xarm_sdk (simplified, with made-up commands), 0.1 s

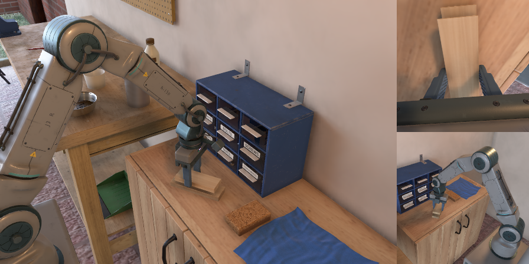R 541 80 38, 1 0 -100, -84 -54 0, 49. Camera 146 -629 716, 43 73 -54, 86 -51 -1
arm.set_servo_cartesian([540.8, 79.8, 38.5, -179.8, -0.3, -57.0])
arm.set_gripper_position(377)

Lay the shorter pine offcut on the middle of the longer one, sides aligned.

arm.set_servo_cartesian([540.8, 79.9, 32.4, -179.7, -0.4, -56.8])
arm.set_gripper_position(299)
